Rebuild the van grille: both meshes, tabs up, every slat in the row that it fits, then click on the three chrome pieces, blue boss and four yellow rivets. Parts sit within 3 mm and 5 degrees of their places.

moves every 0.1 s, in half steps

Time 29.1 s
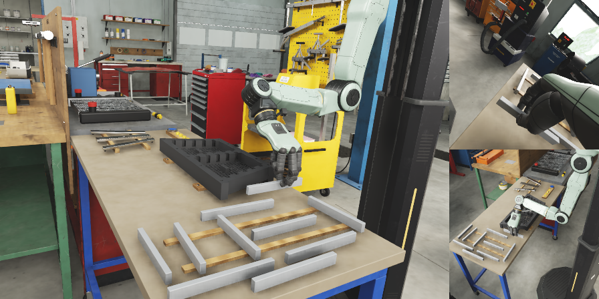C516 R546581482502600495550495413007t520544648i530570650m508569650r487548573e600530548

R480420525500516500500
R468442538501526498500m500491496r500501497
R458470548501532498500
R455488553501536498500r500501497
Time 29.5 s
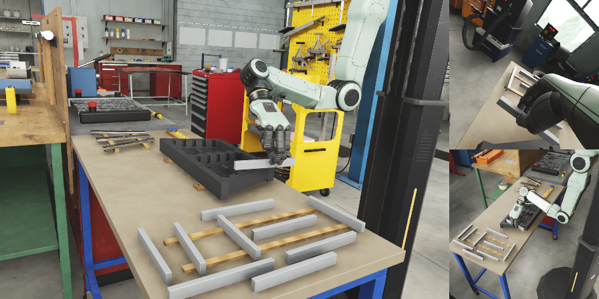C516 R538570491502600495531494405007t520544648i530570650m508569650r487550570e601530551

R455494553500536500500
R455496553502536501500
R457496554502536501500r500501499
R457498554502536501500
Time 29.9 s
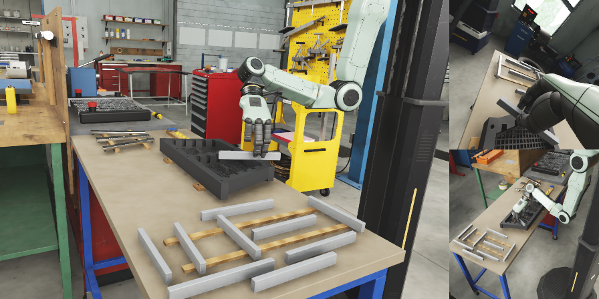C516 R528569503501600494503494400007t520544648i530570650m508569650r487551568e603531554

R455498551502536501500
R455498551501536502500
R455500551501536502500
R455500553502536501500
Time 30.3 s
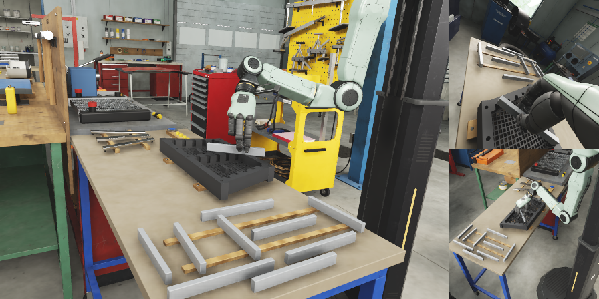C516 R518569515499600495475495403007t520544648i530570650m508569650r487551568e605531555

R455500553500536500500
R455500551499536502500
R457502552501536502500
R457502552502536501500
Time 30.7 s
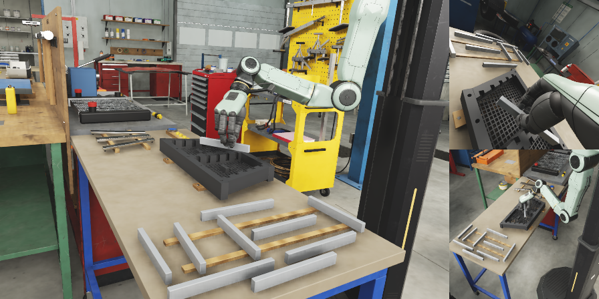C516 R508569527498600495449494414007t520544648i530570650m508569650r487551568e604531556

R455502551502536501500
R455504553502534501500
R455506553502534501500
R455504551502536501500
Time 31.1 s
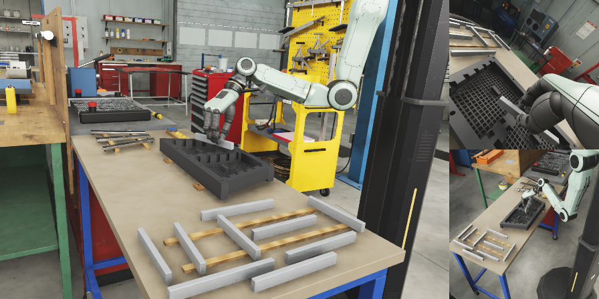C516 R498570539497600496428495431007t520544648i530570650m508569650r487551568e602531558

R458504550502536501500
R461506545501532502500
R468508536501526502500
R478514525502518501500
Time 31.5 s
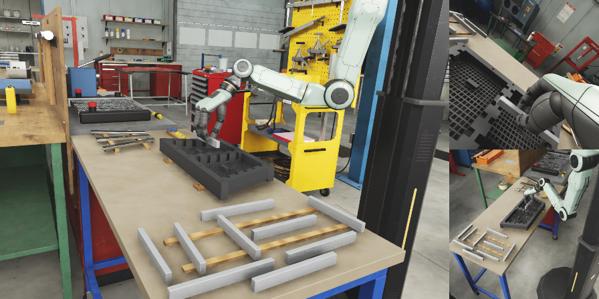C516 R490571548496600497414495449007t520544648i530570650m508569650r487551568e600530558

R487518517502512501500
R494512507t501517494
hold
hold
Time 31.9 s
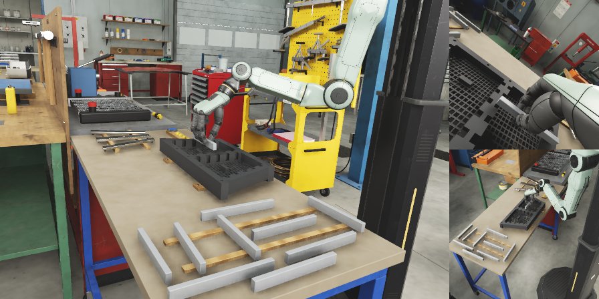C516 R489574550496600497413495452007t520544648i530570650m508569650r487551568e599530559

hold
R500500500
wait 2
R499500502498498499500
R499498504494496498500
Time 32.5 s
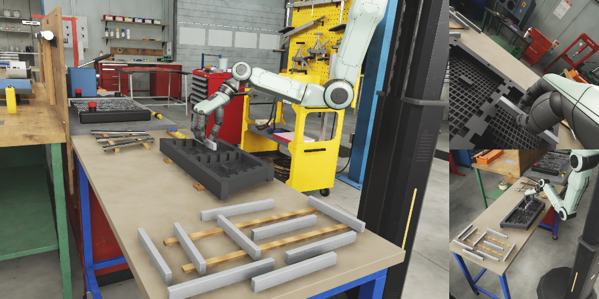C516 R489574550496600497413495451007t520544648i530570650m508569650r487551568e599530559

R497500503492496498500
R498506501
R499510502
R499508502
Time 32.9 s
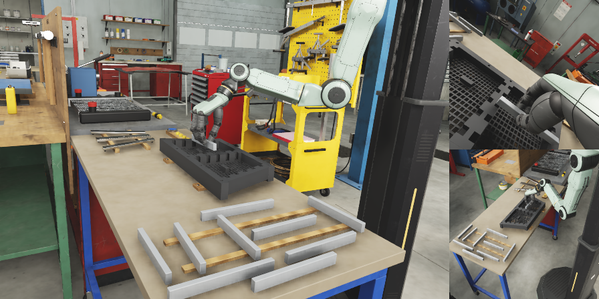C516 R488575550497600493414494450007t520544648i530570650m508569650r487551568e598530559

R499504502
R499504502501500502500
R500508500503500503500
R501510498507500504500
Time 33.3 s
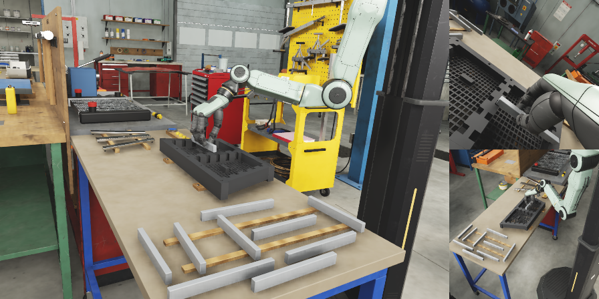C516 R488576550496600494414494450007t520544648i530570650m508569650r487551568e599530559

R501512498507500504500
R500512500
R500512500502500501500
R500512500
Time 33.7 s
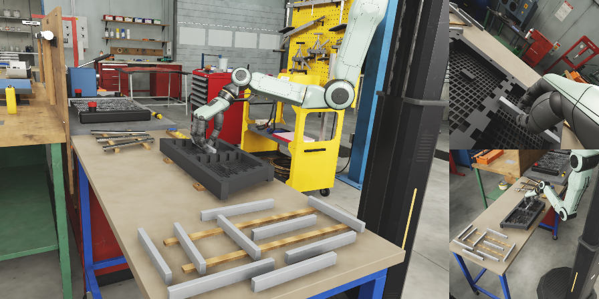C516 R488579550494600498414494449007t520544648i530570650m508569650r487551568e600530559

R500512500
R500510500m499490495
R500506500
hold
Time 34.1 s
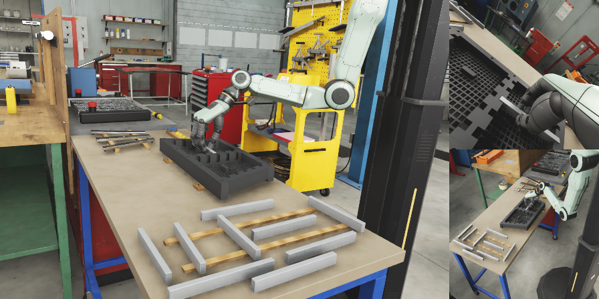C516 R489581550494600498414494449007t520544648i530570650m508569650r487551568e600530558

hold
Rt500511497i499494498m499494497
R500498500t500503499i500499499m500498499
Rt500499500i500501500m500501500
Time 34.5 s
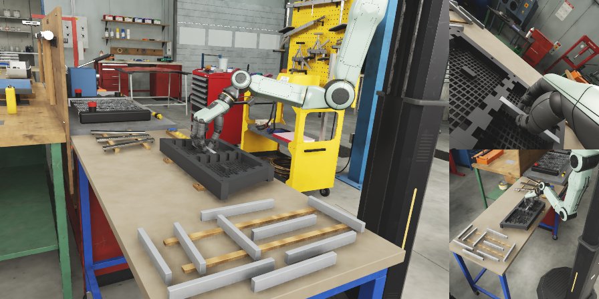C516 R489581550494600498414494449009t520542649i530570650m508569650r487551568e600530558

hold
Ri500501500m500501500
R500498500t500500499i500501500m500501500
R500486500t500497500i500504500m500504500
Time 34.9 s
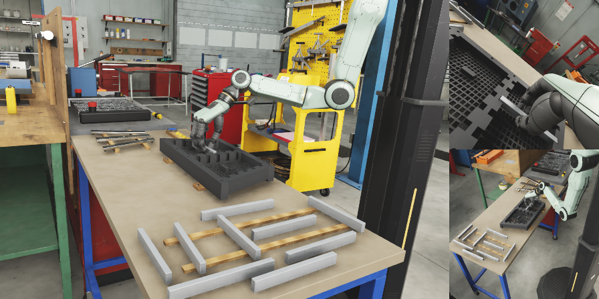C516 R489581550494600498414494449011t520541648i530572650m508571650r487551568e600530558

R500470500t500492500i500507500m500507500r500498504
R504452493500496500500t500493500i500505500m500506500r500497507
R511444478500490500500t500496500r500497508
R526460449500480500500r500499507
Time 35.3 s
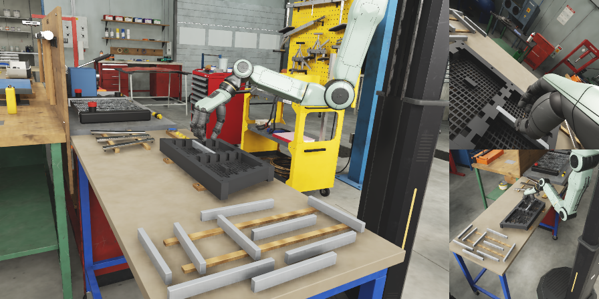C516 R490570547493600498417493445024t519534648i530577650m508578650r487548575e600530558

R540482422501470498500r500500505
R547494408501464498500
R549496406498462499500
R549498408498462499500r500500501
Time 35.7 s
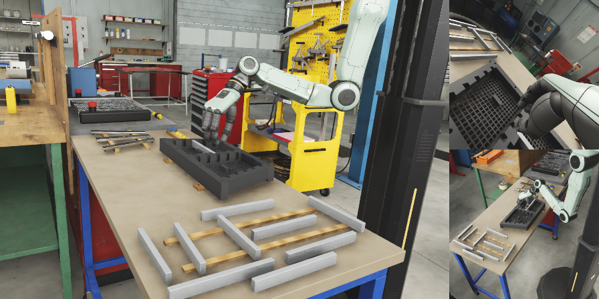C516 R501568527494600497435494424024t519534648i530577650m508578650r487548579e603531556

R549500408499462498500
R547498406499462498500
R547498408498462499500
R547500408498462499500
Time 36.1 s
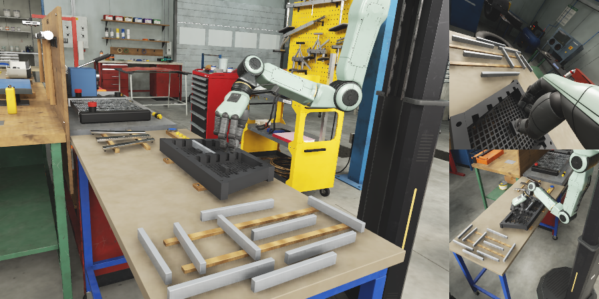C516 R510568509496600496456495410024t519534648i530577650m508578650r487548580e604531554

R547500408499464498500
R549500406499464498500
R549502406499462498500
R547504408498462499500
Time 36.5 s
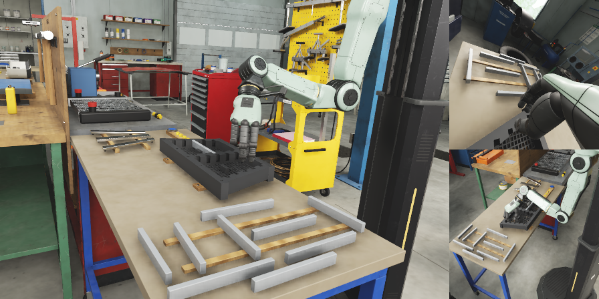C516 R522568485498600496486495401024t519534648i530577650m508578650r487548580e600530551

R547506408498464499500
R547512406499464498500
R547518406499462498500
R547522406498462499500
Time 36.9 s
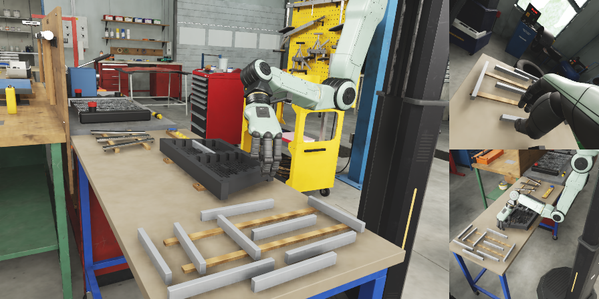C516 R532571465500600496515496401024t519534648i530577650m508578650r487548580e595529544

R547526408498464499500
R549528408499464498500
R546528409498464499500
R541528420498468499500
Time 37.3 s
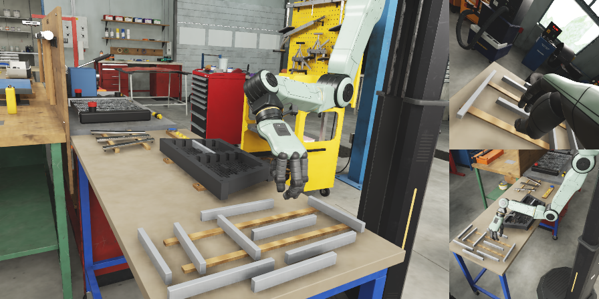C516 R541576447501600496538496408024t519534648i530577650m508578650r487548580e588525532

R534530437498474499500
R520530460498484499500
R510526482498494499500
R504516495498498499500
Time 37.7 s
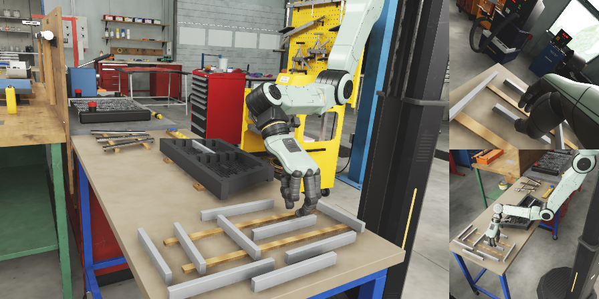C516 R546583437502600496550495414024t519534648i530577650m508578650r487548580e585522525

R500506500
hold
hold
R500524500t500501500i500498500m500498500
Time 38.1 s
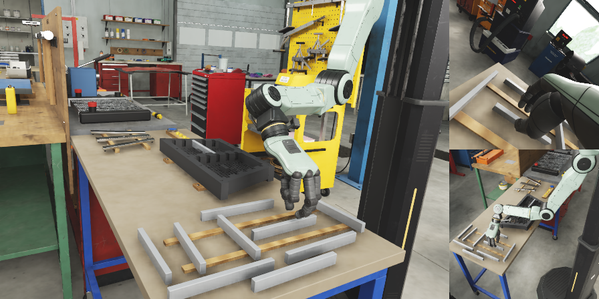C516 R546583437502600496550495414024t519534648i530577650m508578650r487548580e585522525

R498544499t500504500i500495500m500495500
R498536501t500504500m500495500
R498518499t500504500i500495500m500495500
R500506500t500504500i500495500m500495500
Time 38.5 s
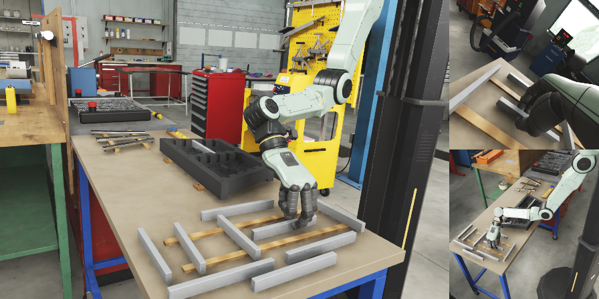C516 R546590437503600496550495414014t520539648i530572650m508572650r487548580e584521524

Ri500495500m500495500
Rt500504500i500495500m500494500
R500500500t500499500m500497500
Rt500507498i500497499m500497498r500500499
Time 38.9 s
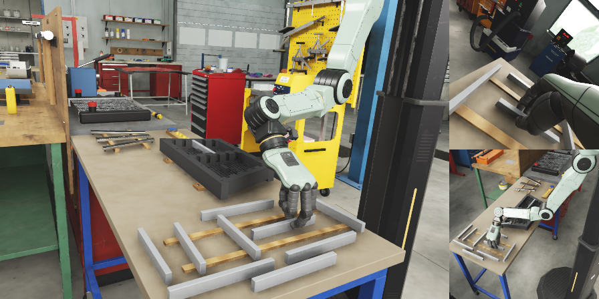C516 R546590437502600496550495414010t520539649i531567651m508568651r487548580e584521524

R500500500t501515495i499494497m499495496r500500497
R500494500t502521493i498492496m499493495r500500496
R500484500t502519494m499492496
R500466500i498491497r500500497
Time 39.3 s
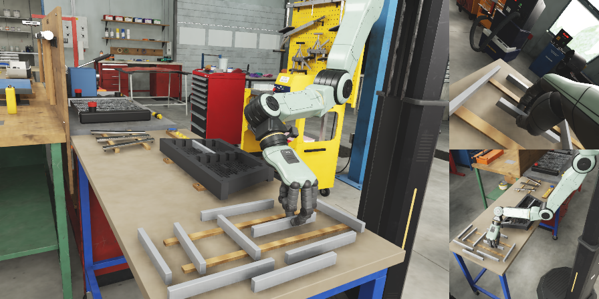C516 R546588437503600496550495414007t519542648i530568650m508568649r487548576e584521525

R499448504500502500500m499491497r500500497
R493438515500510500500r500500497
R488438528501518498500r500501497
R481452542501526498500r500501497
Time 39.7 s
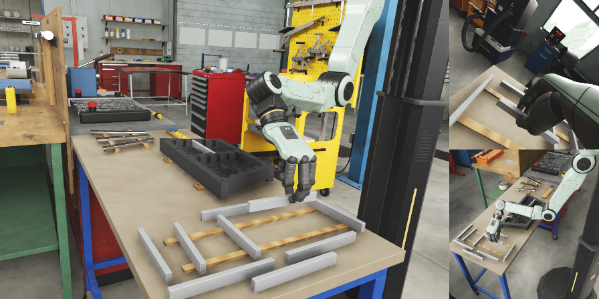C516 R545576440502600495544495410007t519542648i530568650m508568650r487548572e587523528

R476468553500534500500
R473476555500536500500r500501497
R473478555500536500500
R473480555500536500500
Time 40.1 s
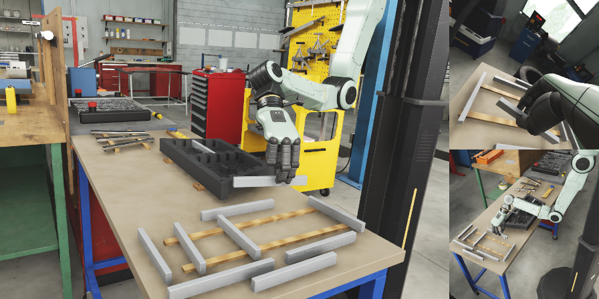C516 R538569454501600494515494401007t519542648i530568650m508568650r487550569e593527538

R473482555500536500500r500502499
R475486555502536501500
R475490555502536501500
R473494555502536501500
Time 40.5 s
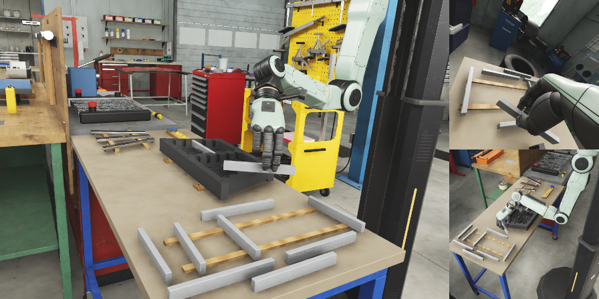C516 R532566466499600494486494401007t519542648i530568650m508568650r487552568e600530546

R473498555502536501500
R473500555500536500500
R475502555500536500500
R475502555502536501500
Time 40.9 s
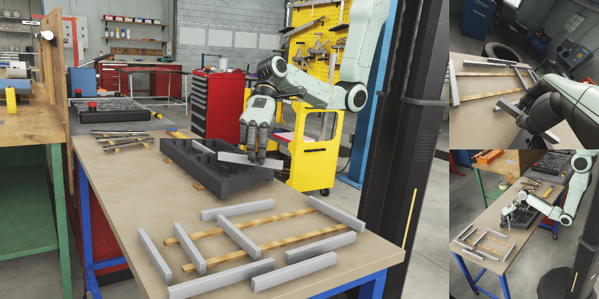C516 R526566479498600494459494409007t519542648i530568650m508568650r487552568e607531552

R476502553502536501500
R474504553502534501500
R473504555502534501500
R473504555501536502500
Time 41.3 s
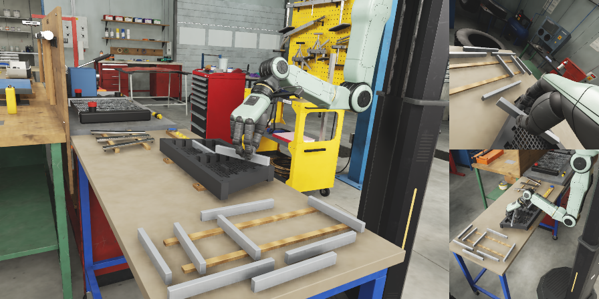C516 R520567491497600495436495423007t519542648i530568650m508568650r487552568e612531555

R476504553500536500500
R476504553500536500500
R474506553502536501500
R477514547502530501500
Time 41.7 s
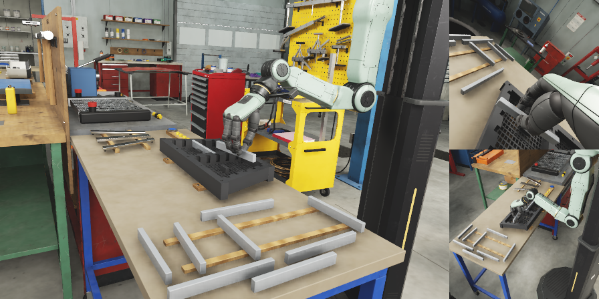C516 R515568503496600496418495444007t519542648i530568650m508568650r487552568e617531557

R483522537502524501500
R489528522502516501500
R495528509
R499518502
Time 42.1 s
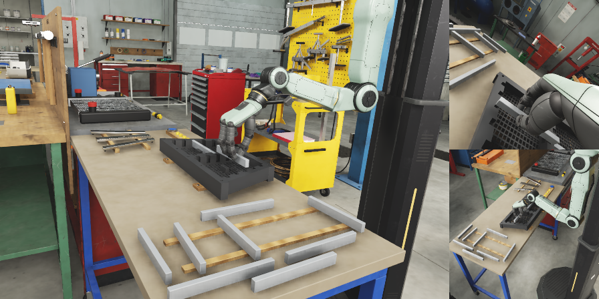C516 R513574507496600497413495452007t519542648i530568650m508568650r487552568e618531558

hold
hold
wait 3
R498500499498500499500
R496498501494500498500
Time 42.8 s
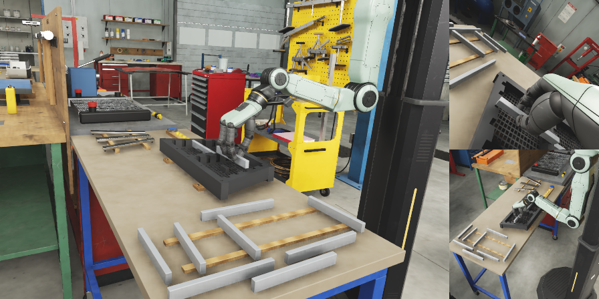C516 R513574507496600497413495452007t519542648i530568650m508568650r487552568e618531558

R495498503493498496500
R498504501
R500510500
R500508500
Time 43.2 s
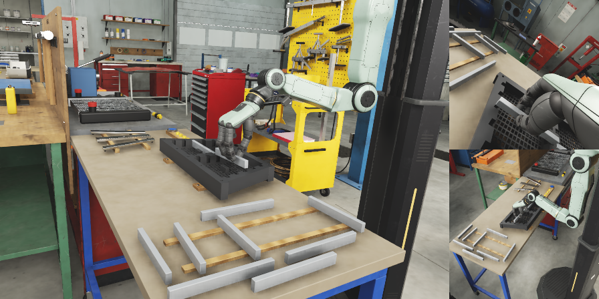C516 R512575507498600493413495451007t519542648i530568650m508568650r487552568e618531557

R499506502
R499506502501502502500
R500508500503502503500
R502510499505500504500
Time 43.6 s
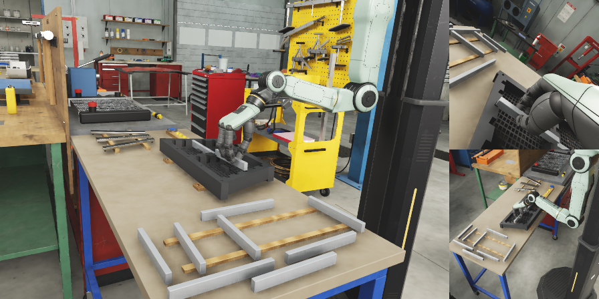C516 R512576507497600495413494452007t519542648i530568650m508568650r487552568e618531557

R502512499507500504500
R501512498506500502500
R501510498
R500510500
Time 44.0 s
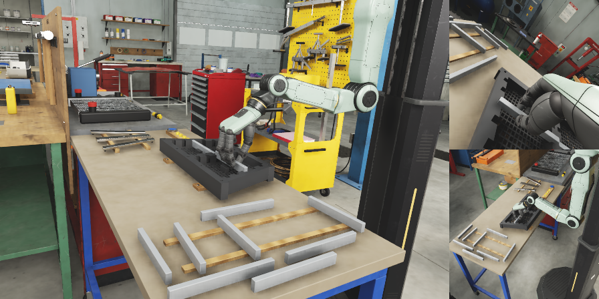C516 R512579507495600499413495451007t519542648i530568650m508568650r487552568e619531558

R500510500
R500510500
hold
R500502500
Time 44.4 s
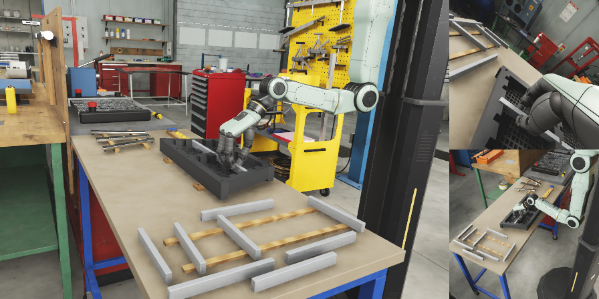C516 R512581507495600498413495451007t519542648i530568650m508568650r487552568e619531558

hold
Rt501517494
Rt501514496i499492497m500493497
R500498500t500505499i500497499m500497499
Rt500499500i500501500m500501500
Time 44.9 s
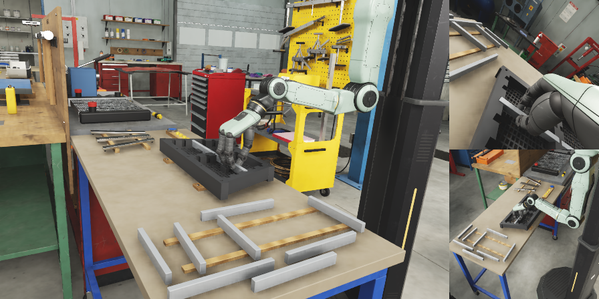C516 R512581507495600498413495451008t519541648i531568650m508568650r487552568e619531558

R500498500
Ri500501500m500501500
Rt500500499i500501500m500501500
R500498500t500498500i500503500m500503500
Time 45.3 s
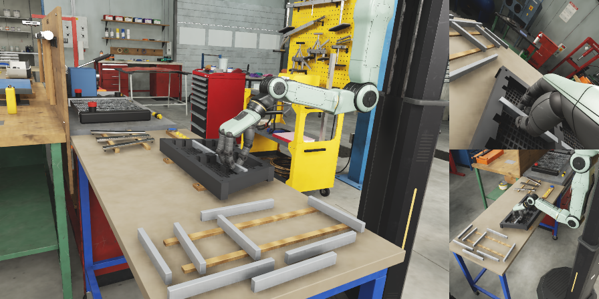C516 R512581507495600498413495451011t519540648i531569650m508570650r487552568e619531558

R500488500t500493500i499508500m500508500r500499503
R501472498i500508500r500497507
R504454493500496500500t500496501i500505500r500497508
R508444486500492500500t500500501m500502499r500498507
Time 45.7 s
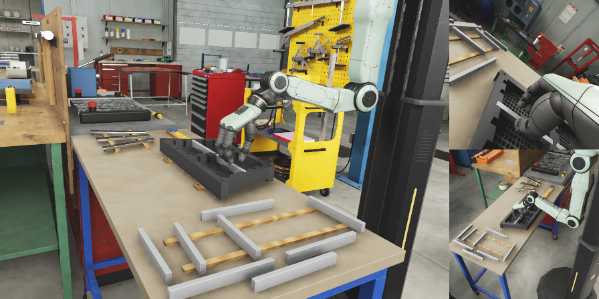C516 R512575506495600498413495450025t519533649i530577650m508577650r487549574e618531558

R522460463500480500500t500501500r500500505
R533486439500468500500r500500503
R538498430500464500500r500500502
R538500428501464498500
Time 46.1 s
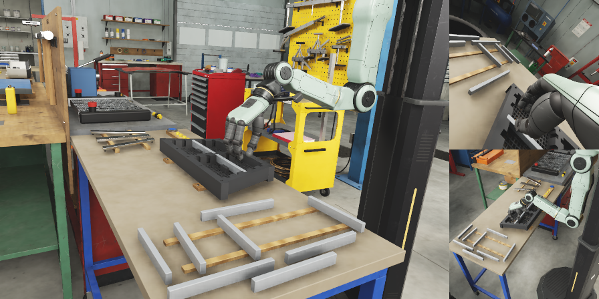C516 R519569495495600498425495434024t519534649i530577650m508578649r487549579e617531557

R541500427499462498500
R541502427498462499500
R538504428498462499500
R538504428499462498500
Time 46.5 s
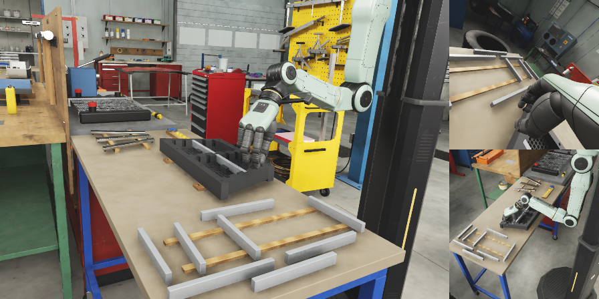C516 R528570479496600497447495415024t519534649i530577650m508578649r487548579e612531555

R540508429499462498500
R539510426498464499500
R539510426498464499500
R538510428498462499500
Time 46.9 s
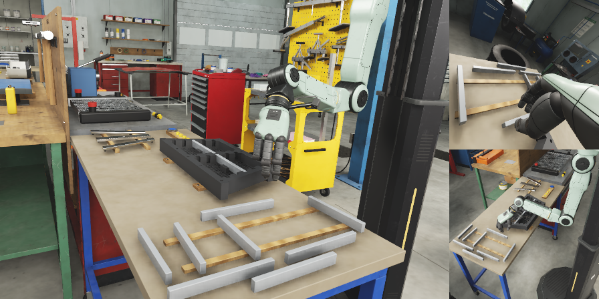C516 R536571463497600496473495404024t519534649i530577650m508578649r487548579e606531549

R540512429499462498500
R541512427499462498500
R539512426498462499500
R538512428498464499500
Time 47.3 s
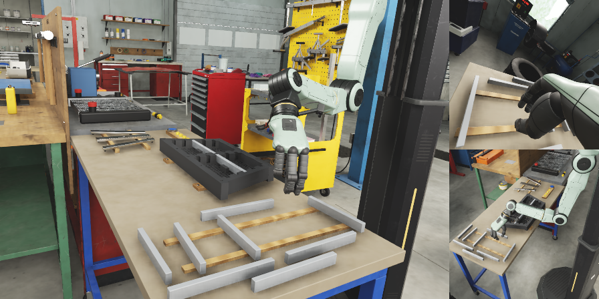C516 R545574446499600495502495400024t519534649i530577650m508578649r487548580e600529540

R538514428499464498500
R539514426498462499500
R539514426498462499500
R538516428500464500500
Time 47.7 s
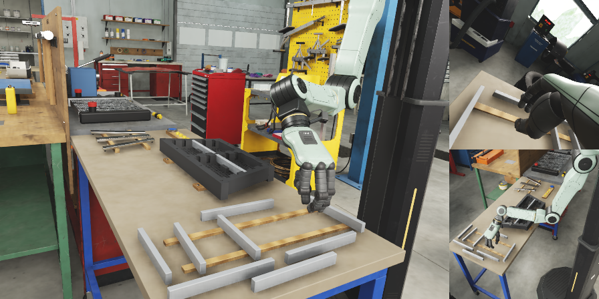C516 R554577430501600495530495405024t519534649i530577650m508578649r487548580e593525528

R536516436500468500500
R531516447499474498500
R520518462499482498500
R511520478498488499500
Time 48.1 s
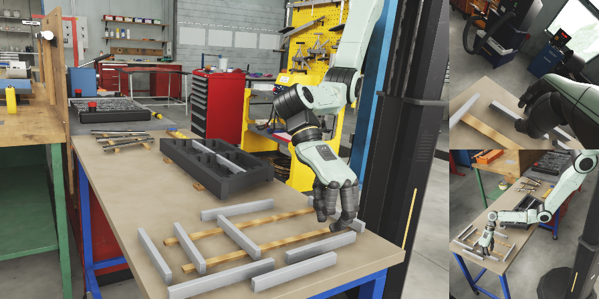C516 R561581418503600496549495413024t519534649i530577650m508578649r487548580e588519516

R505514491
hold
hold
R499522502t500501500i500498500
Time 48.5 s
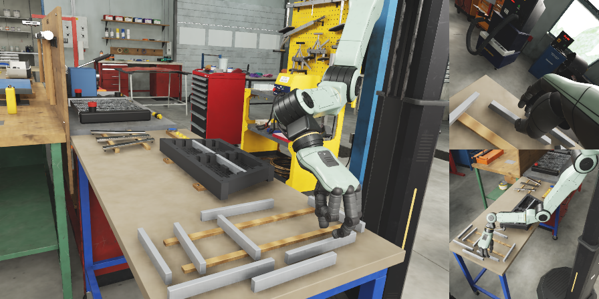C516 R561583417503600495551495414024t519534649i530577650m508578649r487548580e587518514

R499542502t500505500i500495500m500496500
R500536500i500494500
R499518498t500504500i500494500m500496500
R500508500t500504500i500494500m500496500
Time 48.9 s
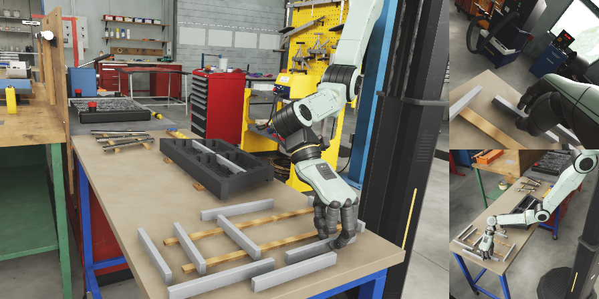C516 R561590417503600495551495414015t519539649i530571650m508574649r487548580e586517513

Rt500504500i500494500m500496500
Rt500504500i500494499m500496500
Rt500499500i500499499m500496500
Rm500496500
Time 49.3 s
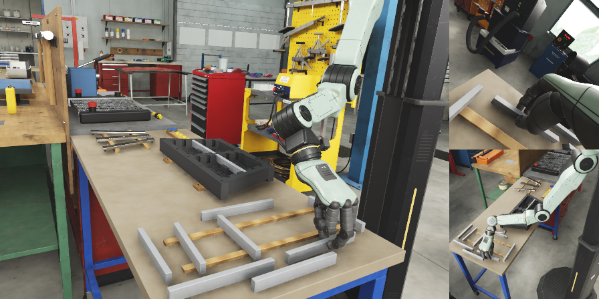C516 R561590417503600495551495414010t519540649i531568650m508569650r487548580e586517513

R500500500m500496500
R500494500t501506499i500497500m500500499
R500484500t501514496i499494498m500497498r500500497
R500464500t502521494i498491497m500494497r500500496
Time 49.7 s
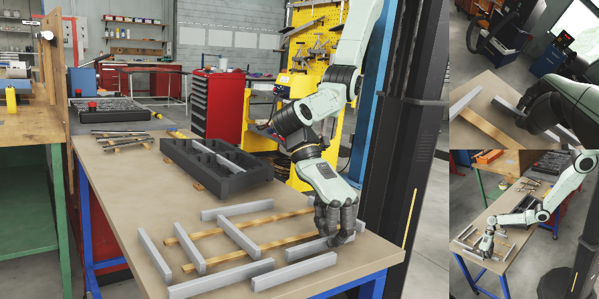C516 R561589417503600495551495414008t519541649i531567650m508569649r487548579e587518514

R499446504t502520493i498490496m500492496
R490434518500506500500m499491496r500500497
R477432535500512500500r500500497
R461448561500520500500r500500497
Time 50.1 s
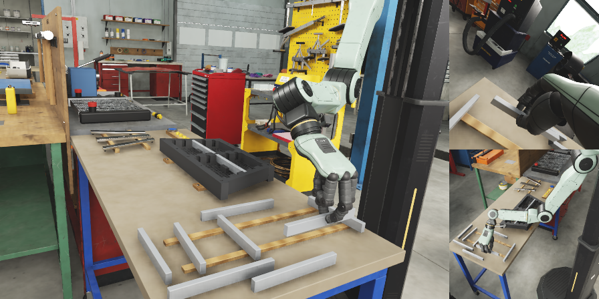C516 R560577420502600495548494413007t519542648i531567650m508569649r487549575e588520519

R450468581501528498500r500501497
R444480590502532499500r500501497
R441482591502532501500
R444482590502532501500r500501497
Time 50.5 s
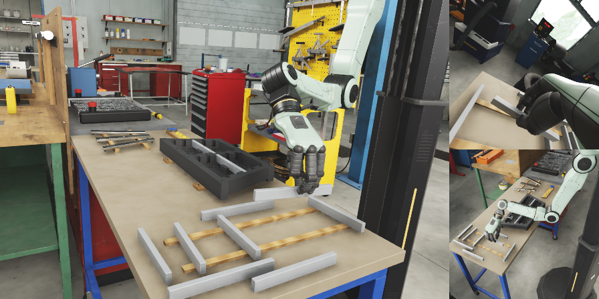C516 R547569440501600494526494404007t519542648i531567650m508568649r487550571e592526533

R444484590502532501500
R443484591502532501500
R443484591500532500500i498490496r500502499
R441488591500532500500
